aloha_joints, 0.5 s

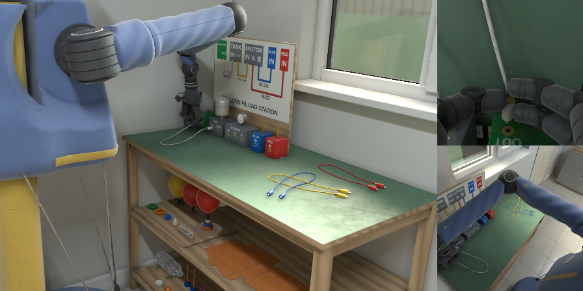R joints 102 -13 -110 82 -70 10 92, 690 328 29, 8 0 -100, -6 100 0, 0, tips 0 -13 159, 15 6 159, -15 13 161. Torso joints 577. Base. Camera -303 -1513 571, 50 82 -29, 86 -51 4
[1.777, -0.221, -1.913, 1.426, -1.221, 0.168, 1.599, 0.00, 0.000, -0.013, 0.159, 0.015, 0.006, 0.159, -0.015, 0.013, 0.161, 0.577, 0.000, 0.000, 0.000]

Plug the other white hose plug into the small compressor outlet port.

[1.787, -0.212, -1.925, 1.448, -1.196, 0.146, 1.526, 0.00, 0.000, 0.002, 0.149, 0.015, -0.003, 0.153, -0.015, -0.002, 0.153, 0.577, 0.000, 0.000, 0.000]
